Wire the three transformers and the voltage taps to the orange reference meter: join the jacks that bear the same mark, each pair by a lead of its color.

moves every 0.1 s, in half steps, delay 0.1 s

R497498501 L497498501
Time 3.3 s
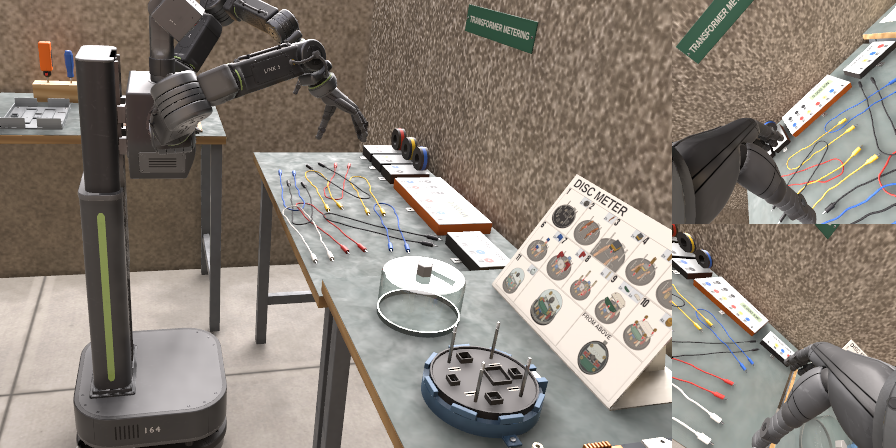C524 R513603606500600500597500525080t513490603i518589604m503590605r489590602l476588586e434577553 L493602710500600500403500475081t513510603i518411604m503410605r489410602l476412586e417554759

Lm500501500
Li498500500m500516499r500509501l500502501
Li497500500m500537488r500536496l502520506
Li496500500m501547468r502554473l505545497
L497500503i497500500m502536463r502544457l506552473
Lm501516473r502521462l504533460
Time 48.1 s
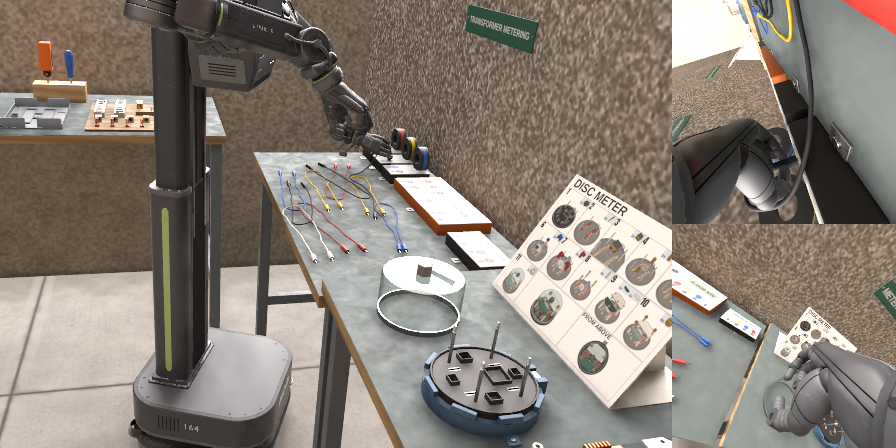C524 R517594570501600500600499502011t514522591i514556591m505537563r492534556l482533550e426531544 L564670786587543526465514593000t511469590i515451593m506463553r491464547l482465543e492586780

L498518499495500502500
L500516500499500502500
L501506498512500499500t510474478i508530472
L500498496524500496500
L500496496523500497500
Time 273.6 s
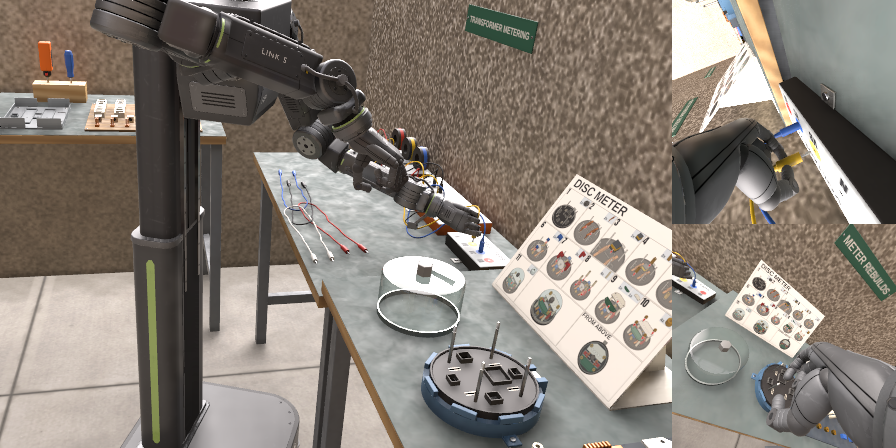C524 R528595495500600500600500502012t514522591i514557592m505537562r492534555l482533550e438527469 L608664625588537530466505594002t515472590i516453592m505462553r492464547l482465542e497621661

L499508502
L497508501
L497506501
hold
hold
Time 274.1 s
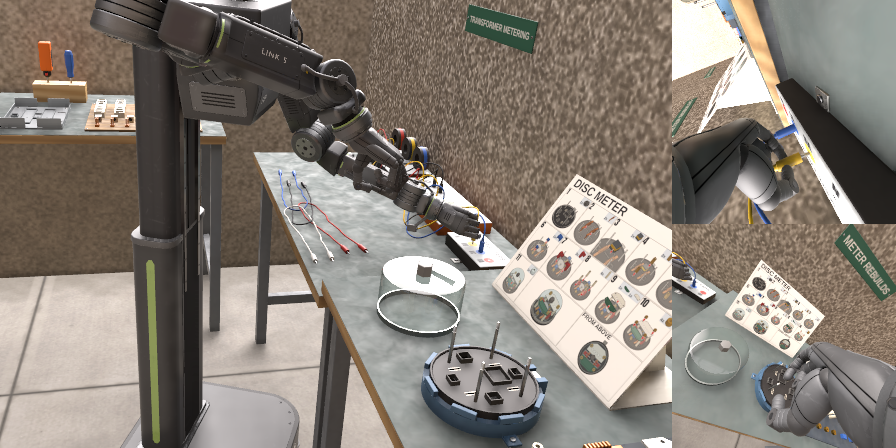C524 R528595495500600500600500502012t514522591i514557592m505537562r492534555l482533550e438527469 L608666625588537530466505594002t515472590i516453592m505462553r492464547l482465542e497622658

hold
L498502504t501491496i502509495l500500501
L500502504497500501500t502487494i503513492
L500506504t502486493i502514491
L500508504495500502500t502484491i502517488
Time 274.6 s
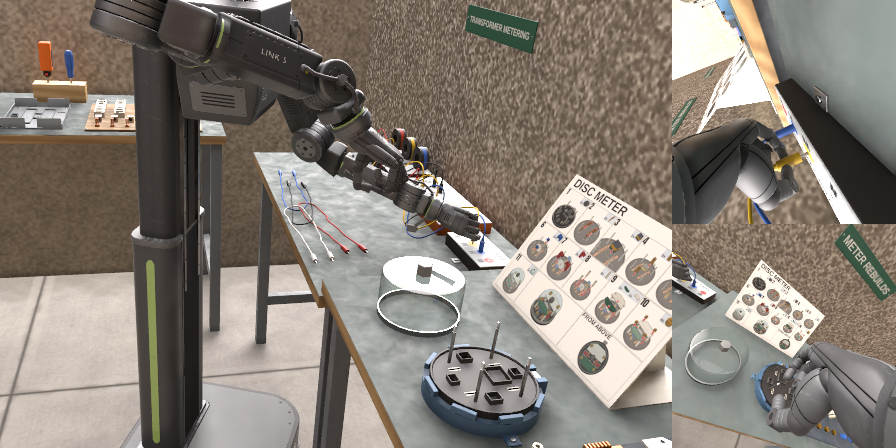C524 R528595495500600500600500502012t514522591i514557592m505537562r492534555l482533550e438527469 L608666626588537530466505594002t515471590i516453592m505462553r492464547l482465543e497622657

L498512504490500502500t503481488i504518486
L499518506483500503500t504479487i505520484
L498520505478500505500t504477484i505522481
L498522505476500504500t505475482i506524479
L498522505480500504500t507474481i507525478
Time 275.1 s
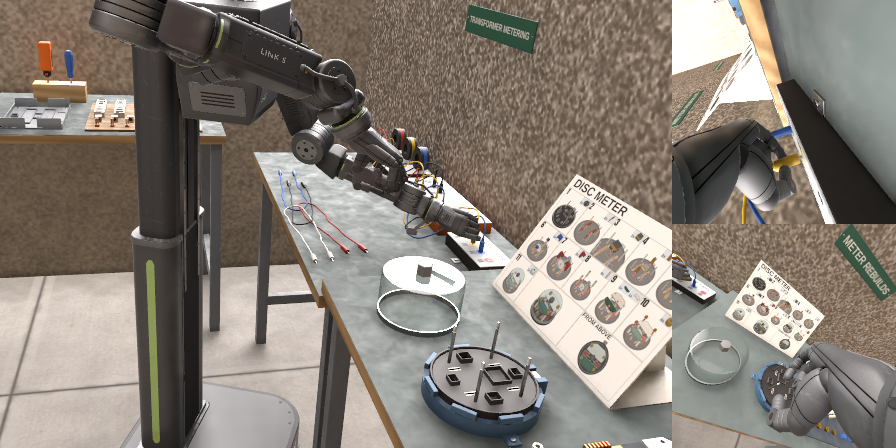C524 R527595495500600500600499502012t514522591i514557592m505537562r492534555l482533550e438527469 L608669626587542526466514593000t512470589i516453591m505462553r492464547l482465543e497623653

L498522504
L498516504
L498514504502500501500
L498504504513500500500t509474481i507526477
L499496502524500496500
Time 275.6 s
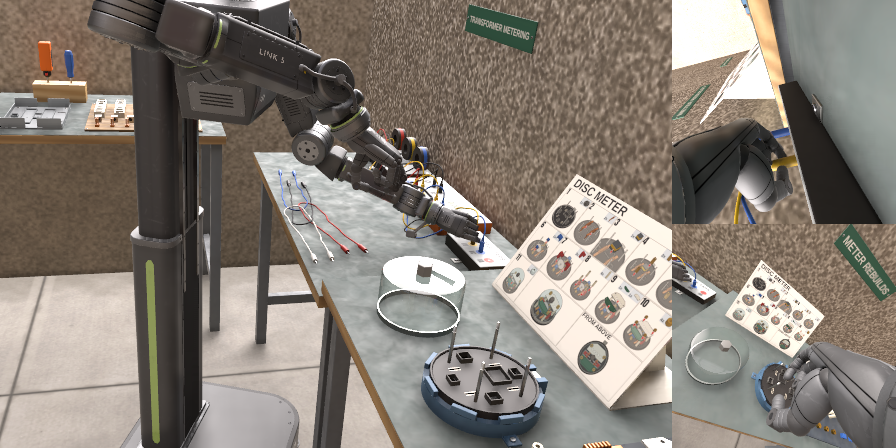C524 R527595495501600500600499502012t514522591i514557592m505537562r492534555l482533550e438527469 L608670626587545523466519592000t510469589i515452591m505462553r492464547l482465543e497623651

L499494502524500496500
hold
hold
hold
hold
hold
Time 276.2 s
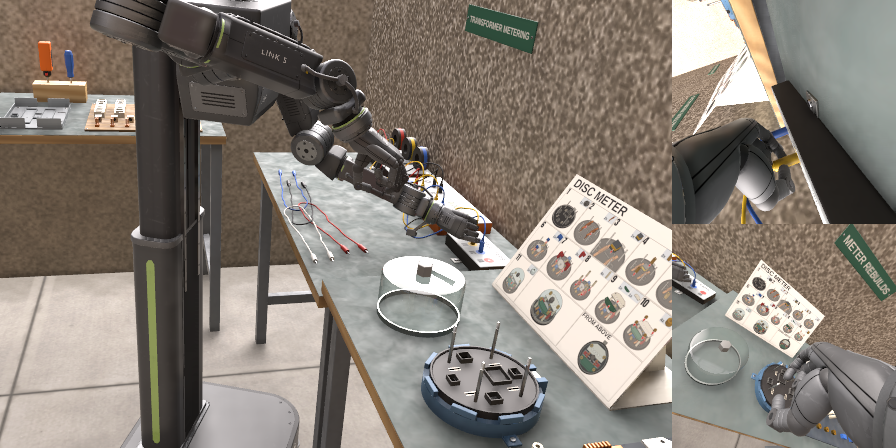C524 R528595495500600500600500502012t514522591i514557592m505537562r492534555l482533550e438527469 L608670626587540528466509594000t512469589i515452591m505462553r492464547l482465543e496623653

hold
hold
L498498504
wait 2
Lt506476482i506526479
L498496504t505479486i505523483m500500499l500500499
L498494504t504483489i504520487r500499499
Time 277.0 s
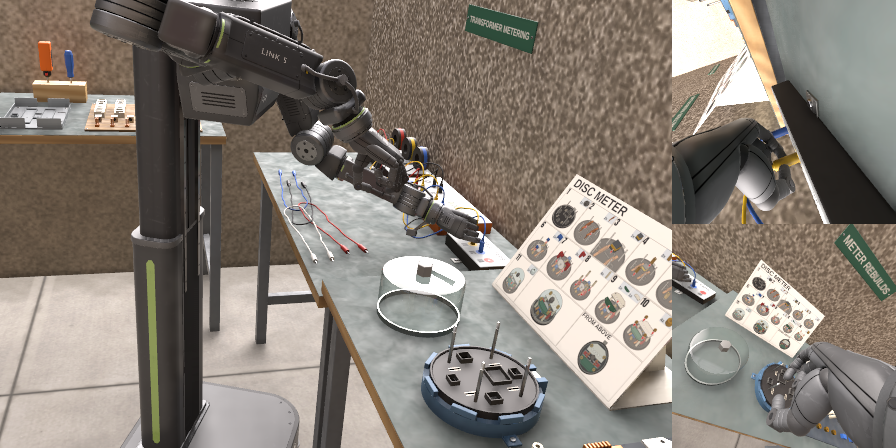C524 R528595495500600500600500502012t514522591i514557592m505537562r492534555l482533550e438527469 L608670626587540528466509594000t513469589i516452591m505462553r492464547l482465543e496623653

L498492504t503487493i503516491
L499490502t502492496i502512494m500500499
L499490502t501494497i501510495
Lt500495498i501508496m500500501
Lt500496498i502507496r499500501
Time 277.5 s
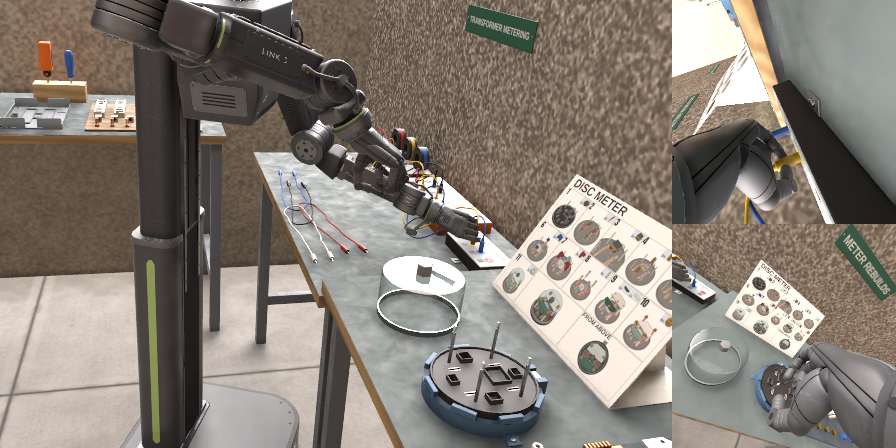C524 R528595495500600500600500502012t514522591i514557592m505537562r492534555l482533550e437526469 L608669626587540528466509594001t514471590i515452593m505462551r492463546l481465542e496623654

Lt499496498l501500501
Li501506497m500501502r500501502l501501502
Lt499497499m500501502r500501502
L497494503i500504498
L488492501t500499500i501501500m500499499r500500499l500499499
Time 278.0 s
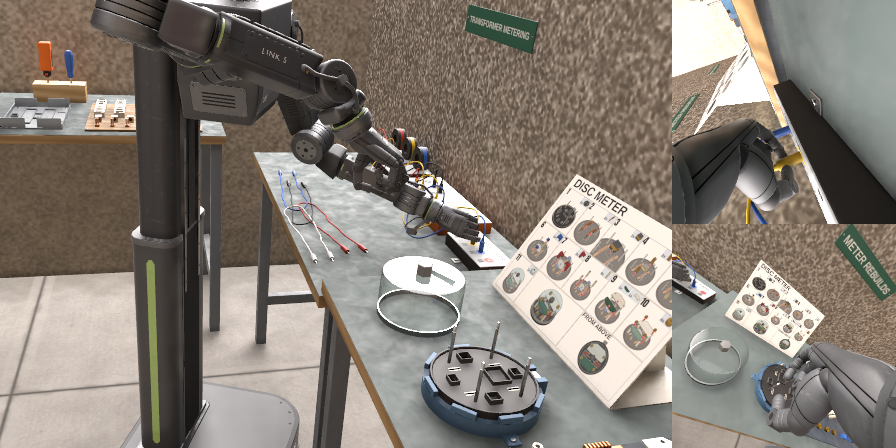C524 R528595495500600500600500502012t514522591i514557592m505537562r492534555l482533550e437526469 L608669626587540528466509594002t515472590i516452593m505463554r491464548l482466544e496623654

L477486498t500500499i501500500l500499499
L462468492t500501500i501499500
L448448485t500502500i500499499r500499499
L430436475497500507500t500504500i500495499m500501501r500500501l500501501
L413438465493500515500t500506501i499492499m500502505r500501503l500502502
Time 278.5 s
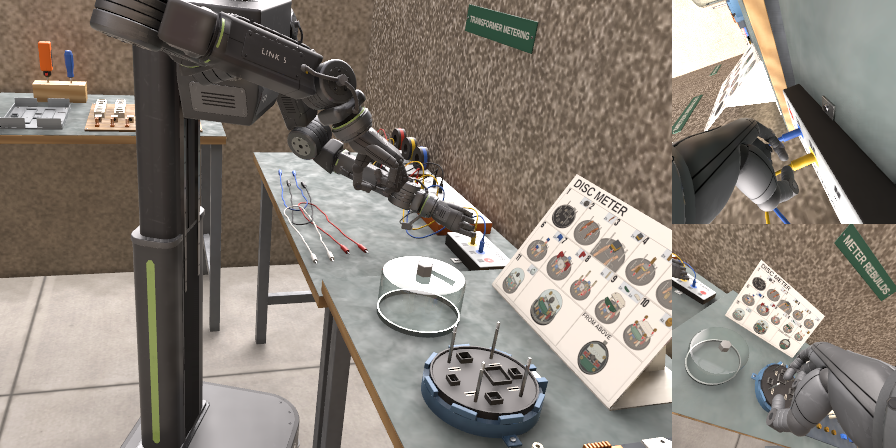C524 R528595495500600500600500502012t514522591i514557592m505537562r492534555l482533550e438526469 L603663625587539528466509594004t515473590i516451593m505462553r492464547l482465543e494621664

L398460454489500528500t500504500i499494499m500502506l501503503
L388482447490500537500i499497499m500501506r500502505l501501504
L383496442488500541500i499499500m500500505r500500503
L383504442487500543500i499500500r500500503l500500502
L383506442487500543500r500500502l500500501
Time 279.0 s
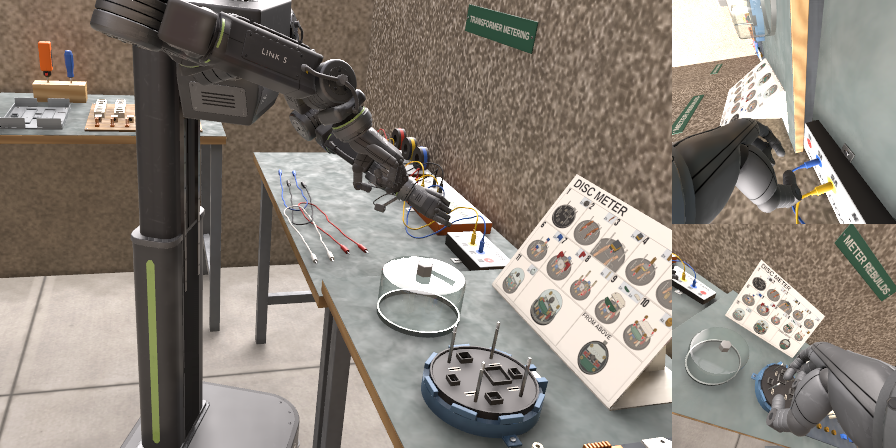C524 R528595495500600500600500502012t514522591i514557592m505537562r492534555l482533550e438527469 L582656615578557526463508593011t515478590i515444592m505464560r492466552l482467547e494614681

L386506441487500543500l500500501e491504500
L386508441485498542500r500500502l500500501e490508493
L386508441485498542500l500500501e486514487
L386508441485498542500r500500501l500500502
L388508442485498542500m500500501r500501501
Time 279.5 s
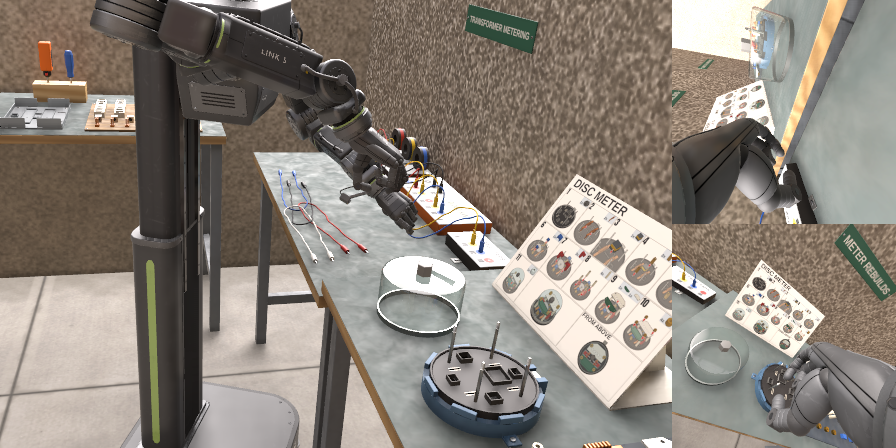C524 R528595495500600500600500502012t514522591i514557592m505537562r492534555l482533550e438527469 L556659602556580520460505592012t515478590i514444592m505464562r492466555l482467549e491615682

L388510442485498542500
L388510442484496541500
L388510442484496541500
L387510444484496541500
L389510445484496539500
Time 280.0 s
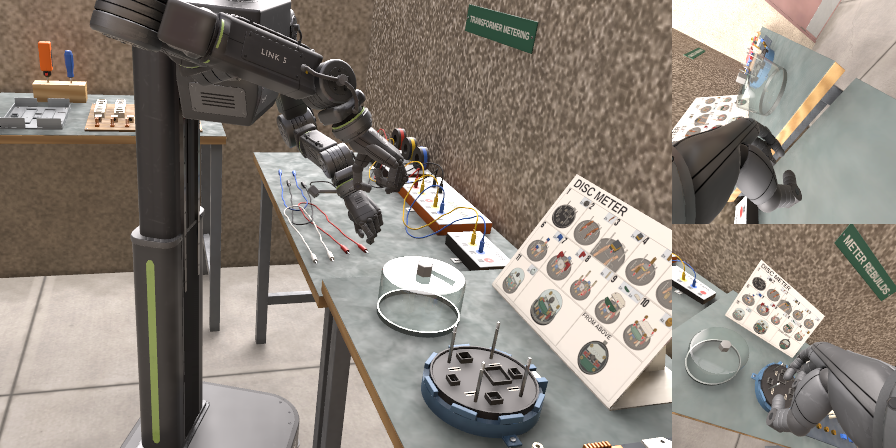C524 R528595495500600500600500502012t514522591i514557592m505537562r492534555l482533550e438527469 L531661589529595511457503590012t515478590i514444592m505464563r492466556l482467550e484620676

L394510447484498539500
L411512455487498534500
L432514467488498525500
L458510481493498515500
hold
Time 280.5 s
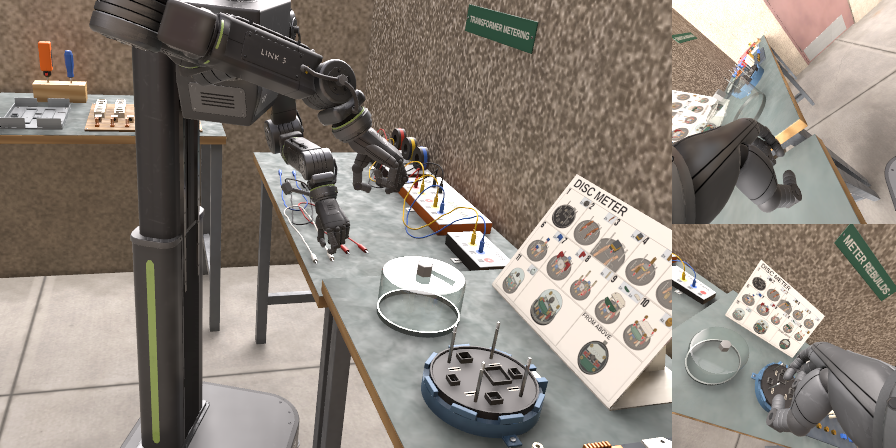C524 R528595495500600500600500502012t514522591i514557592m505537562r492534555l482533550e438527469 L509664578503600501455500589012t515478590i514444592m505464563r492466556l482467550e476624670

hold
L498500504
hold
hold
B498506500
B495516500
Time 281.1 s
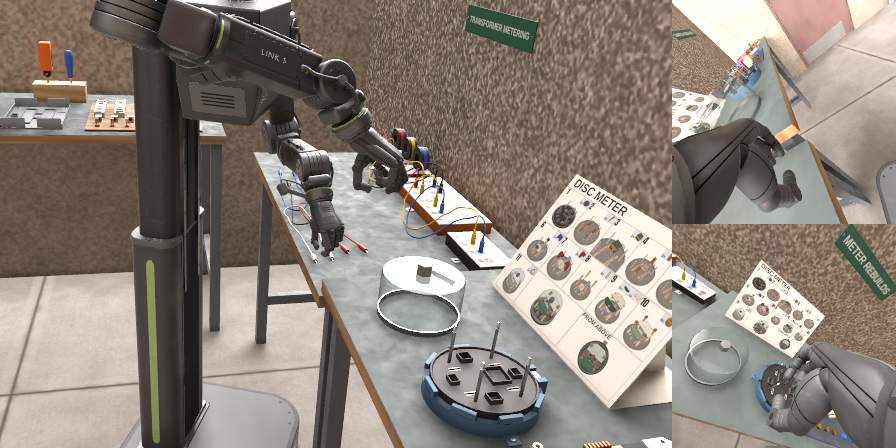C524 R528595495500600500600500502012t514522591i514557592m505537562r492534555l482533550e438527469 L507665577500600500454500589012t515478590i514444592m505464563r492466556l482467550e475624669

B492528500
B489539500
B486548500
B484555500
B482561500
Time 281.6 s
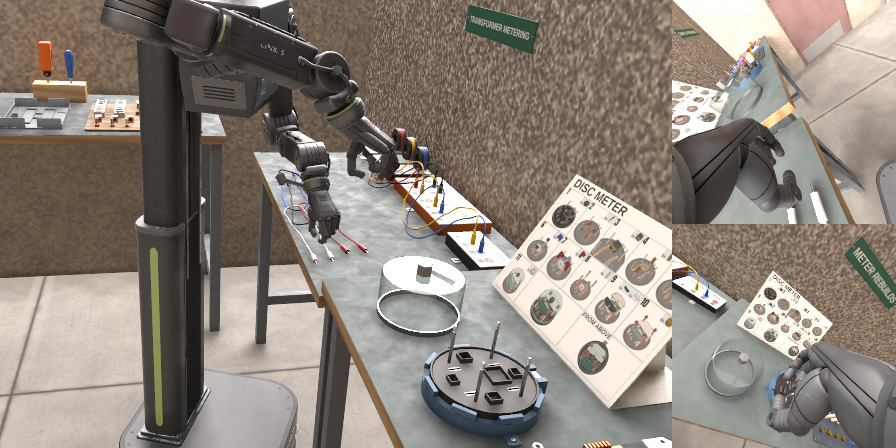C524 R525595515500600500600500502012t514522591i514557592m505537562r492534555l482533550e436527485 L505665597500600500455500589012t515478590i514444592m505464563r492466556l482467550e472624687

B481564500
B481565500
B482563500
B483560500
B484554500
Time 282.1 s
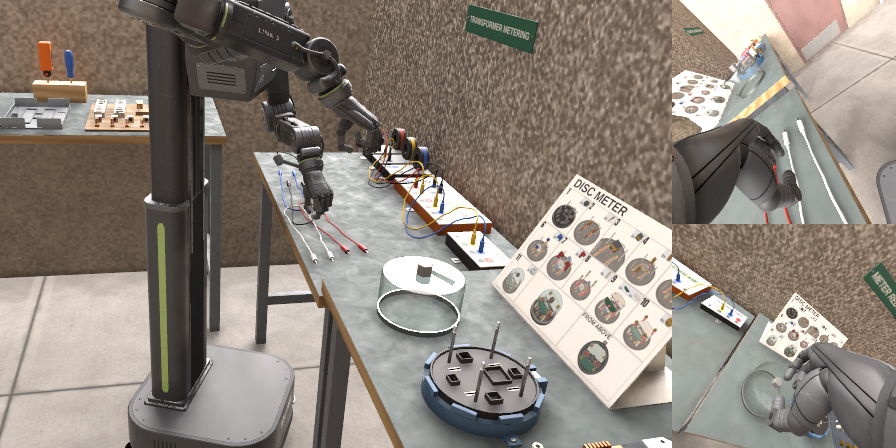C524 R521595549500600500600500502012t514522591i514557592m505537562r492534555l482533550e431527520 L500665631500600500455500589012t515478590i514444592m505464563r492466556l482467550e468624720

B486546500
B489537500
B492527500
B496515500
hold
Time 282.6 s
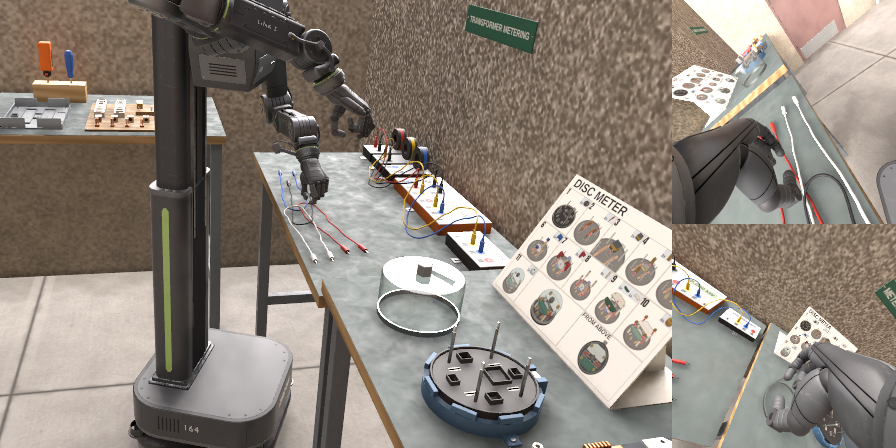C524 R518595571500600500600500502012t514522591i514557592m505537562r492534555l482533550e428527543 L497665653500600500455500589012t515478590i514444592m505464563r492466556l482467550e465624743

hold
hold
hold
hold
hold
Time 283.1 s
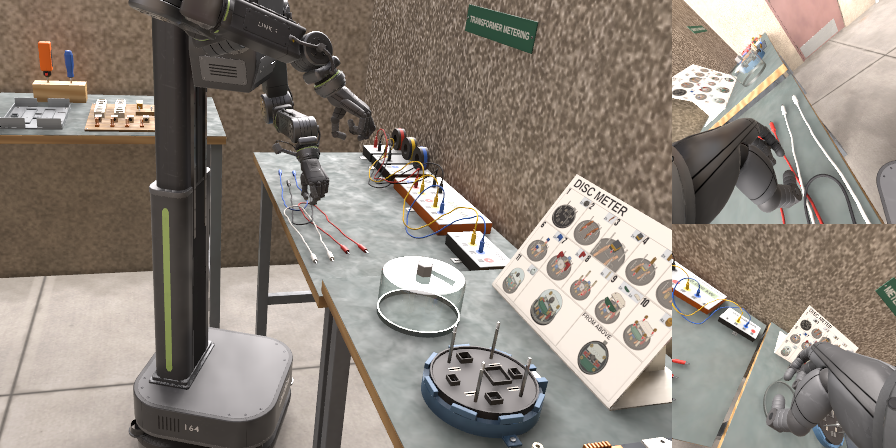C524 R518595570500600500600500502012t514522591i514557592m505537562r492534555l482533550e428527544 L497665652500600500455500589012t515478590i514444592m505464563r492466556l482467550e465624745

hold
hold
hold
L497526501t500502500i500498500
L497552503
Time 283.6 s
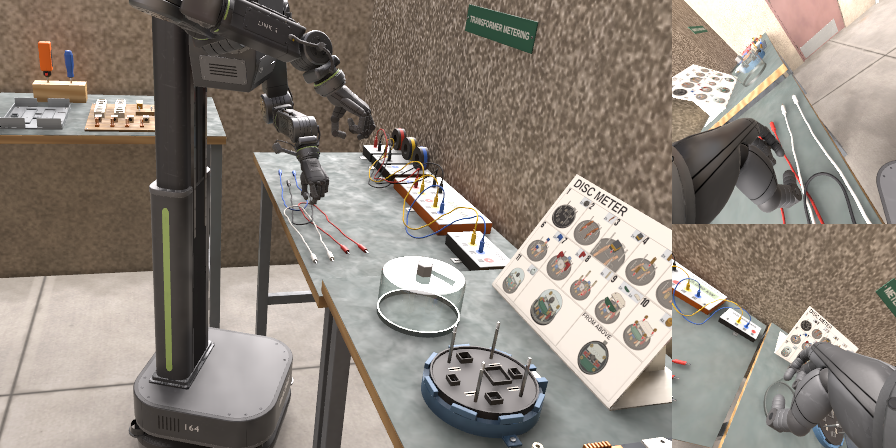C524 R518595570500600500600500502012t514522591i514557592m505537562r492534555l482533550e428527544 L497665652500600500454500589012t515478590i514444592m505464563r492466556l482467550e465624745

L494574504
L494580504
L495574502
L495562502
L497540503
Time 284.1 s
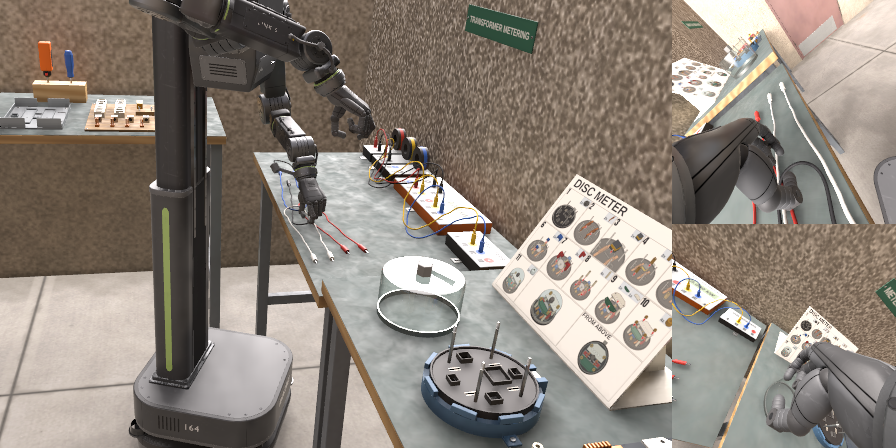C524 R518595570500600500600500502012t514522591i514557592m505537562r492534555l482533550e428527544 L497680652500600500455500589014t514479590i514442592m505464563r492466556l482467550e463625743

R498498504
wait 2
Lt499501500i499499501
Lt500498500i500502501
Lt500495500i500504501
Lt500496501
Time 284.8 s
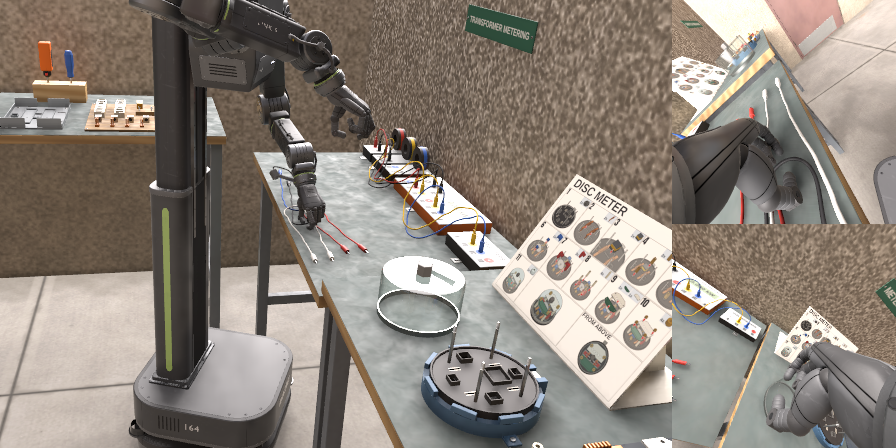C524 R518595570500600500600500502012t514522591i514557592m505537562r492534555l482533550e428527544 L496684652500600500454500589014t514479590i514442591m505464563r492466556l482467550e463625743

Lt500497501i500504501
Lt500498500i500504501
Li500504501
Lt500498500i500504501
Lt500497501i500504501
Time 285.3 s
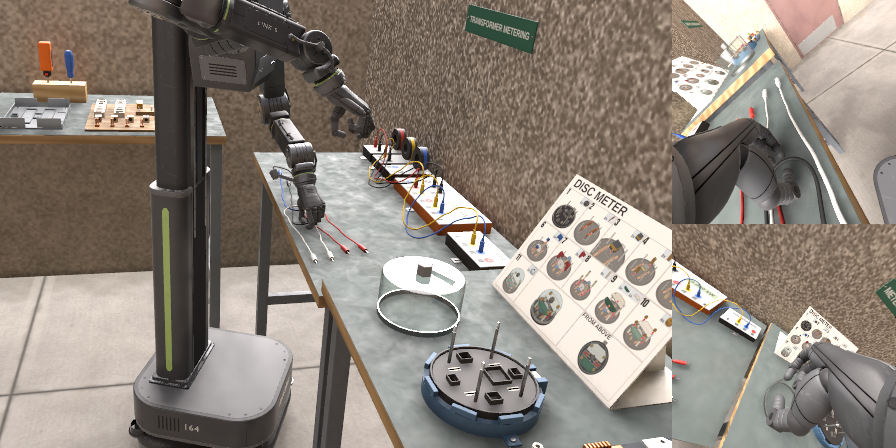C524 R518595570500600500600500502012t514522591i514557592m505537562r492534555l482533550e428527544 L496684652500600500454500589007t514475590i515448591m505464563r492466556l482467550e463625743

Li500504501
Lt500497500i500504501
Li500504501
Lt500497500i500504500
Lt500496500i500504500
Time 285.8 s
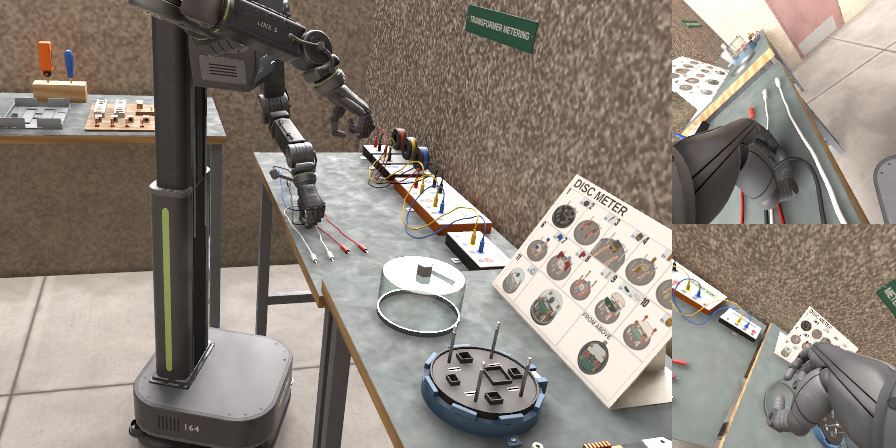C524 R518595570500600500600500502012t514522591i514557592m505537562r492534555l482533550e428527544 L496684652500600500454500589000t514471590i516453591m505464563r492466556l482467550e463625743

Lt500496500i500504500
Lt500496500
Lt500496500i500504500
Lt501500500i500500501
Lt501496498i501504498m500500499r500500499l501500499
Lt501492495i501508495m500500497r500500497l501500498
Lt502489494i502510494
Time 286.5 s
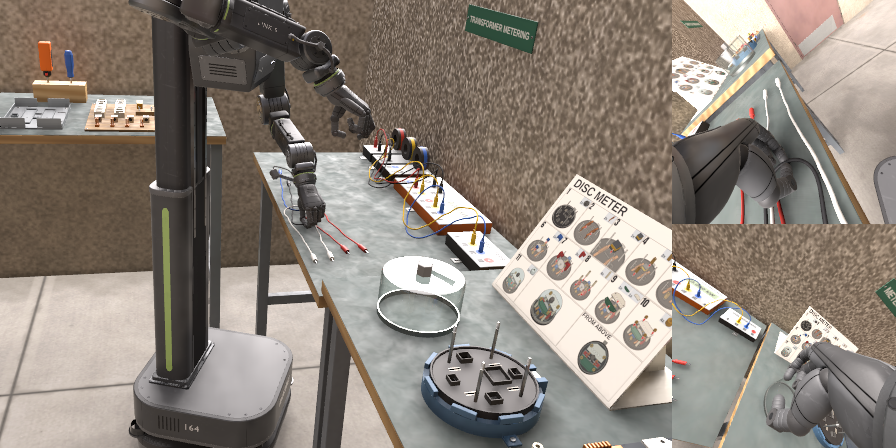C524 R518595570500600500600500502012t514522591i514557592m505537562r492534555l482533550e428527544 L496683652500600500454500589000t514469591i516455591m505464562r492466556l482467550e463625743

L498498504m500500497l501500498
L498476504502500501500i498508496m500500497r500500498l501500498
L503448508503500503500r500500498
L507420519504500511500t501490495m500500497r500500498l500500498
L511404529507500519500i502509495r500500498l500500498
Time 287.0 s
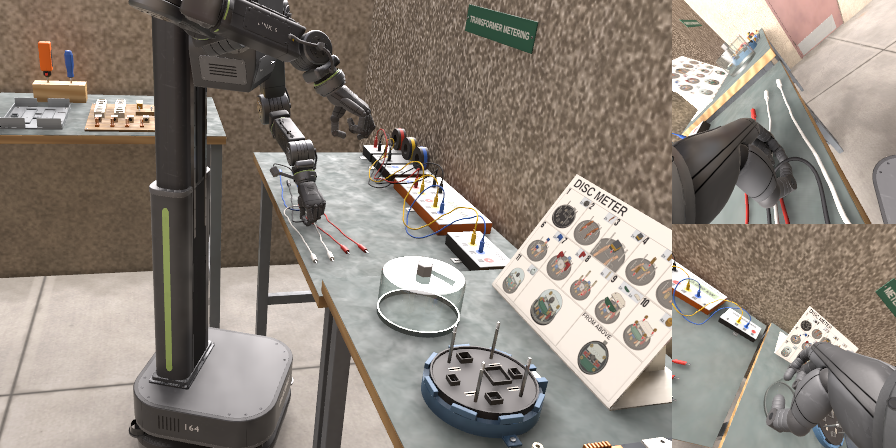C524 R518595570500600500600500502012t514522591i514557592m505537562r492534555l482533550e428527544 L497680653499600501454499589000t515468590i516456591m505464558r492467552l483467547e463625743

L513394539510498526500m500500497r500500498
L516390547514498533500r500500498l500500498e563482520
L520386553516498538500m500500498r500499498e594470525
L524384557517496541500m500499498l500499499e647436543
L525382562518494543500l500499499e680396558
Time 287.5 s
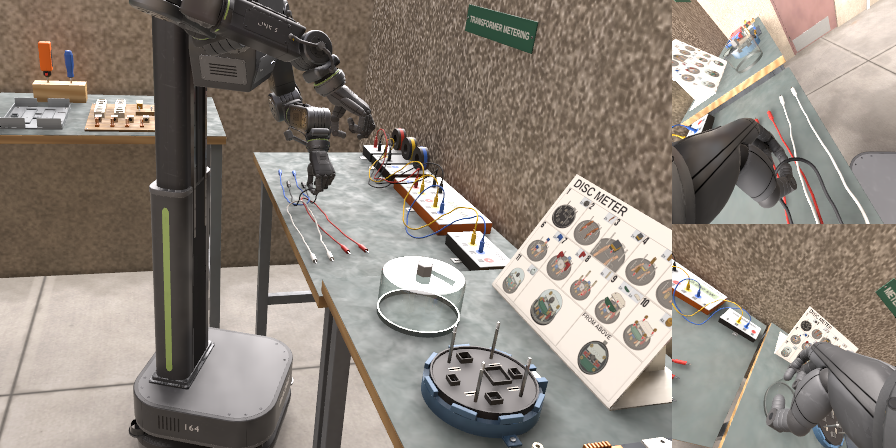C524 R518595570500600500600500502012t514522591i514557592m505537562r492534555l482533550e428527544 L499658661481598508455484588000t515468590i516456591m506463554r492467549l482467544e474621748

L527380567519492544500r499499499e681366561
L524378568520490542500l500499499e651354554
L522374563519490540500e617354547
L517370554517488536500r500499499e588358538
L515368549515490531500e567364533
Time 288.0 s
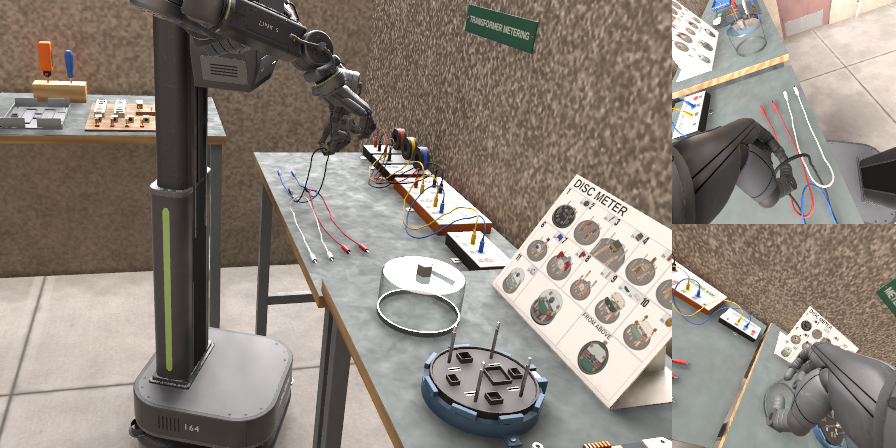C524 R518595570500600500600500502012t514522591i514557592m505537562r492534555l482533550e428527544 L504633674453586518458460582000t515468590i516456591m506463553r491465548l482466543e508596760

L512366541512490527500r500499499e552366526
L513364534510492522500e540368518
L510362526509492519500e530368516
L506360520507494514500e520366514
L502360514504496511500e513370506
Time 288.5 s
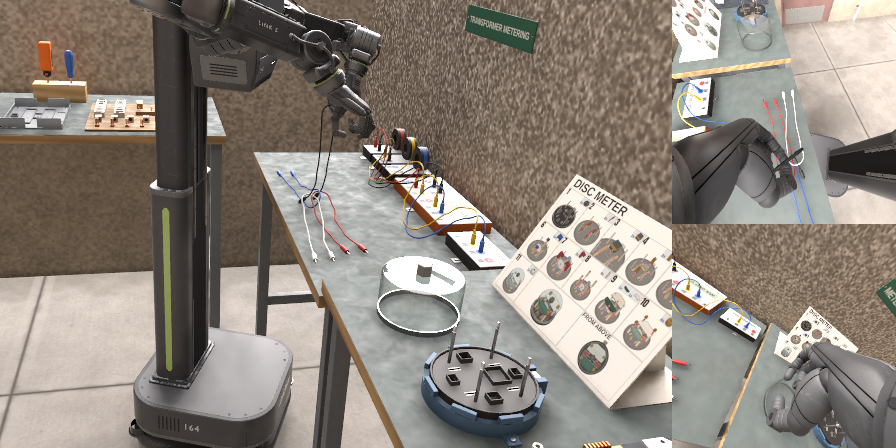C524 R518595570500600500600500502012t514522591i514557592m505537562r492534555l482533550e428527544 L507604682437575521461446575000t515468590i516456591m506463553r491464547l482465543e519567766

L500362509e503374499
L500380504e496390498
L498406504501500503500e493412497
L499442502e495446498
L497472501
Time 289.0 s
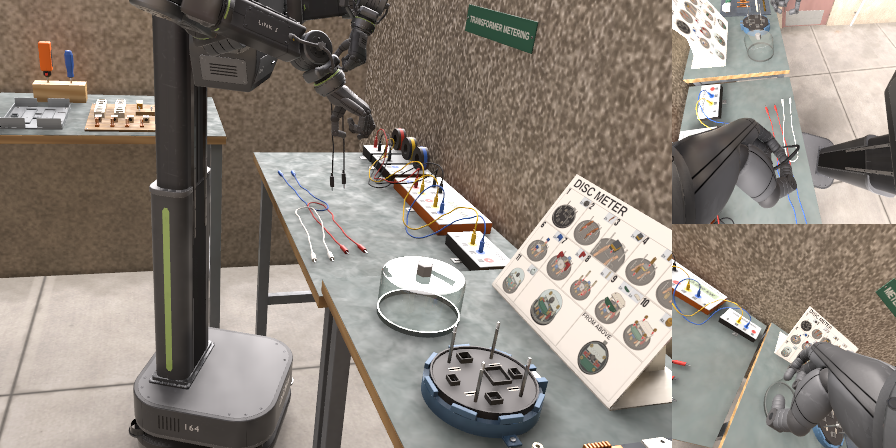C524 R518595570500600500600500502012t514522591i514557592m505537562r492534555l482533550e428526544 L507577684434572521462443573000t515468590i516456591m506463553r491464547l482465543e519542767

hold
hold
L498500504
hold
hold
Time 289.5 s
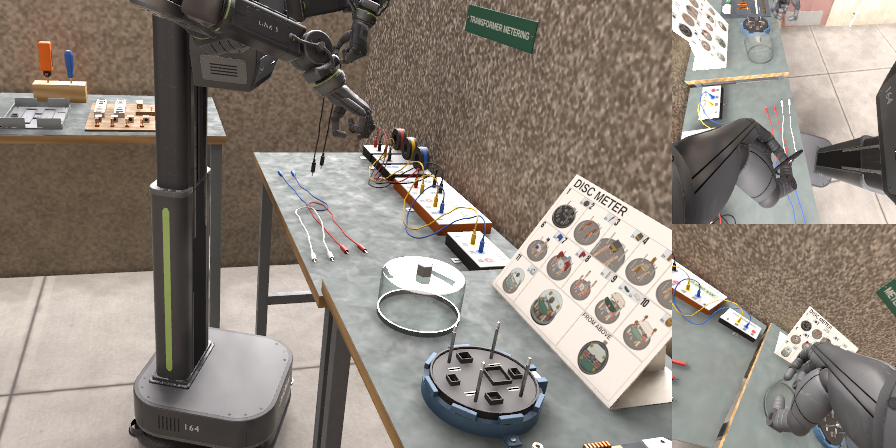C524 R518595570500600500600500502012t514522591i514557592m505537562r492534555l482533550e428526544 L507574684433571522463443573000t515468590i516456591m506463553r491464547l482465543e519539766

hold
hold
hold
hold
hold
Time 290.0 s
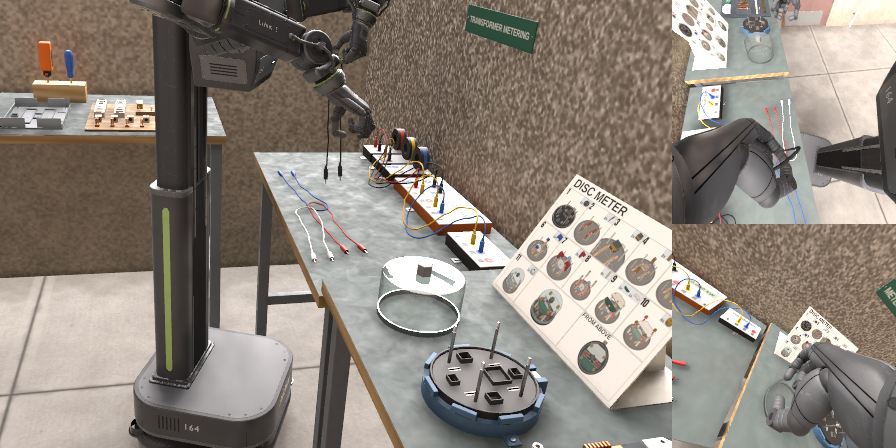C524 R518595570500600500600500502012t514522591i514557592m505537562r492534555l482533550e428526544 L507574684433571522463443573000t515468590i516456591m506463553r491464547l482465543e519539767

hold
hold
hold
hold
hold
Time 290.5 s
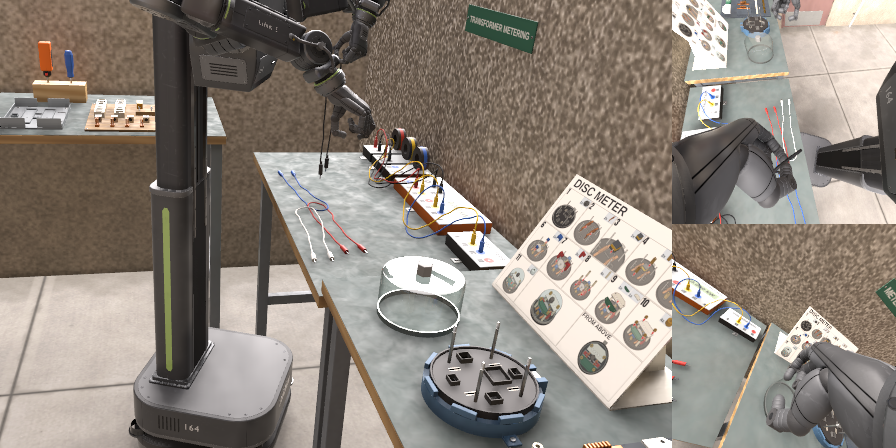C524 R518595570500600500600500502012t514522591i514557592m505537562r492534555l482533550e428526544 L507574684433571522463443573000t515468590i516456591m506463553r491464547l482465543e519539767

hold
hold
hold
hold
hold
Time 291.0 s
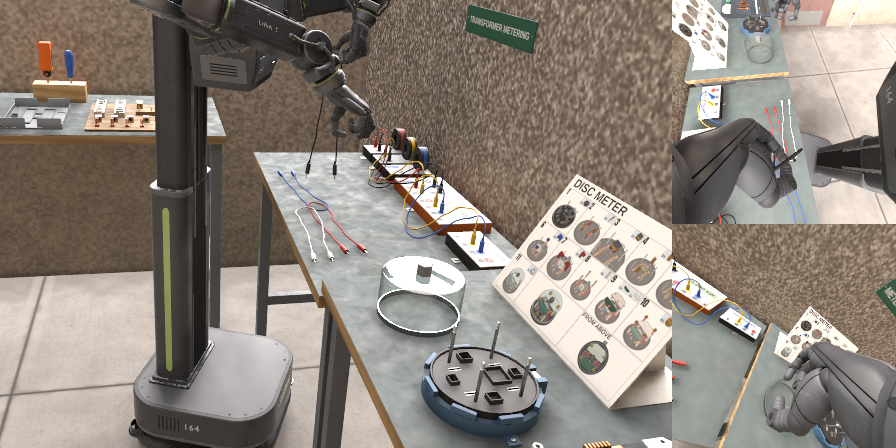C524 R518595570500600500600500502012t514522591i514557592m505537562r492534555l482533550e428526544 L507574684433571522463443573000t515468590i516456591m506463553r491464547l482465543e519539767

hold
hold
hold
hold
hold
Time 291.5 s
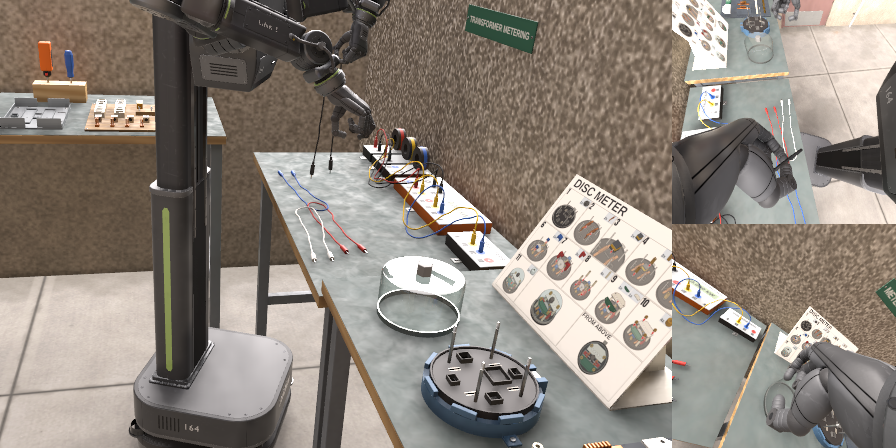C524 R518595570500600500600500502012t514522591i514557592m505537562r492534555l482533550e428526544 L507574684433571522463443573000t515468590i516456591m506463553r491464547l482465543e519539767

hold
hold
hold
hold
hold
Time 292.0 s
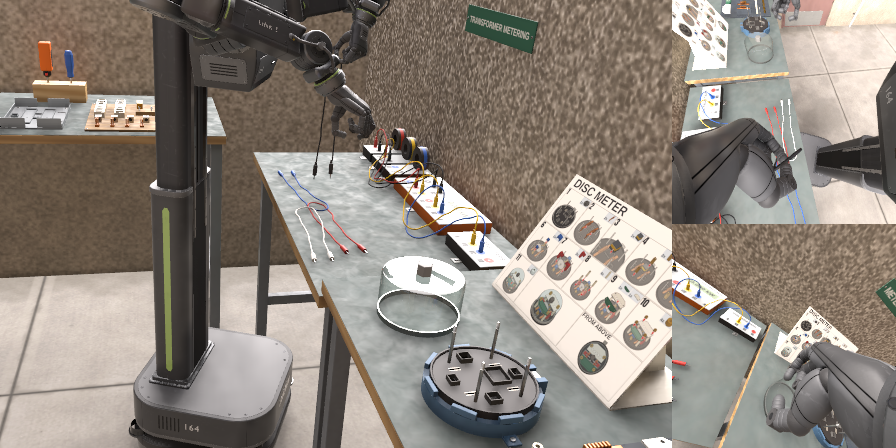C524 R518595570500600500600500502012t514522591i514557592m505537562r492534555l482533550e428526544 L507574684433571522463443573000t515468590i516456591m506463553r491464547l482465543e519539767

hold
hold
hold
hold
hold
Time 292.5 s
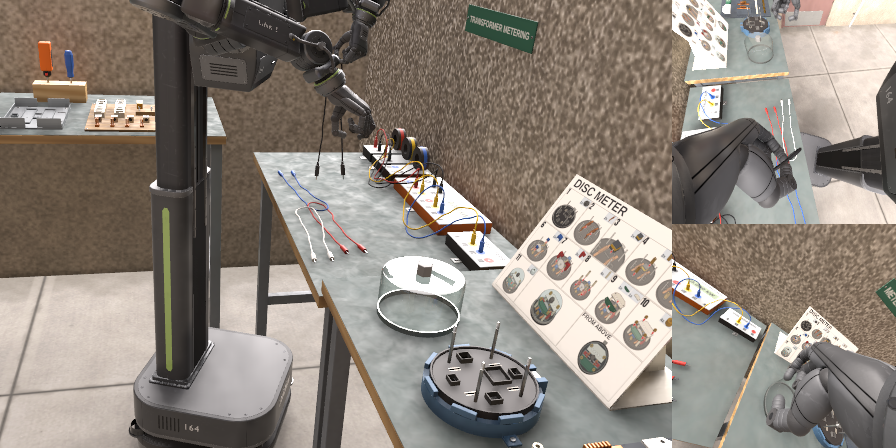C524 R518595570500600500600500502012t514522591i514557592m505537562r492534555l482533550e428526544 L507574684433571522463443573000t515468590i516456591m506463553r491464547l482465543e519539767

hold
hold
hold
hold
hold
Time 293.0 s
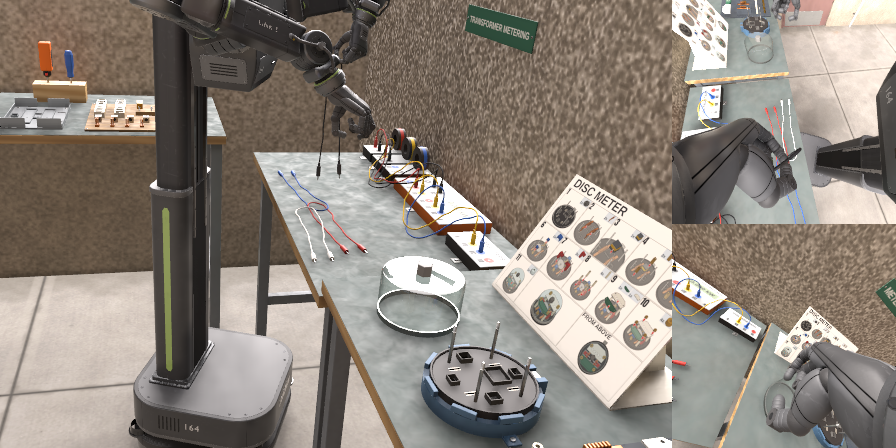C524 R518595570500600500600500502012t514522591i514557592m505537562r492534555l482533550e428526544 L507574684433571522463443573000t515468590i516456591m506463553r491464547l482465543e519539767

hold
hold
hold
hold
hold
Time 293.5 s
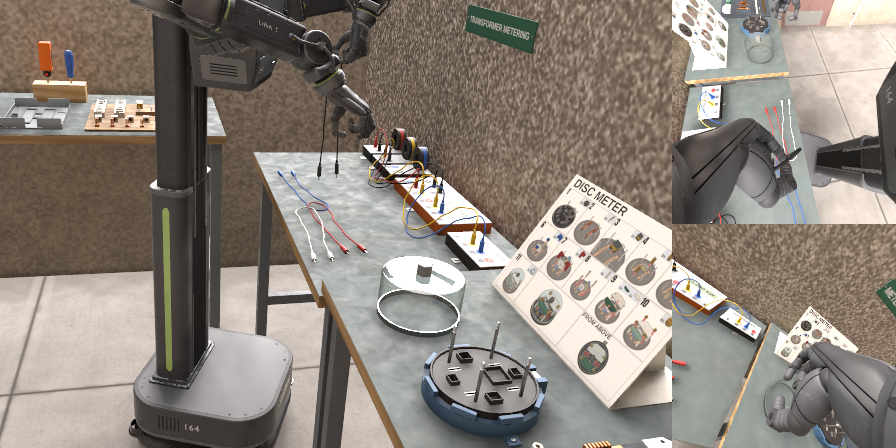C524 R518595570500600500600500502012t514522591i514557592m505537562r492534555l482533550e428526544 L507574684433571522463443573000t515468590i516456591m506463553r491464547l482465543e519539767

hold
hold
hold
hold
hold
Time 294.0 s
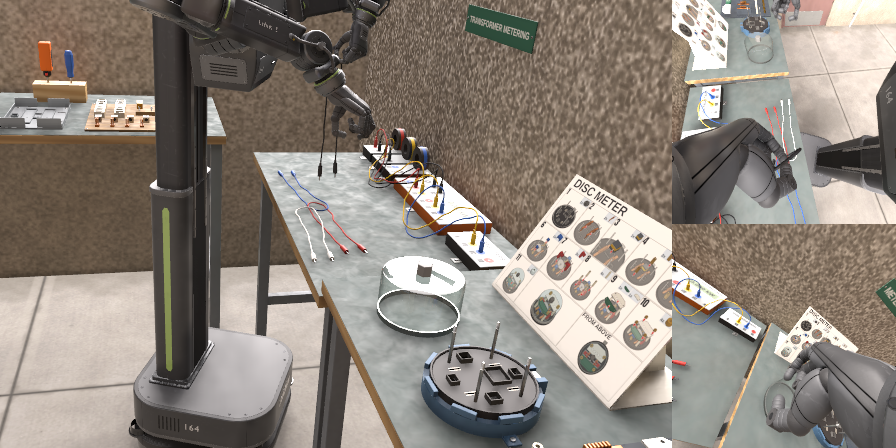C524 R518595570500600500600500502012t514522591i514557592m505537562r492534555l482533550e428526544 L507574684433571522463443573000t515468590i516456591m506463553r491464547l482465543e519539767

hold
hold
hold
hold
hold
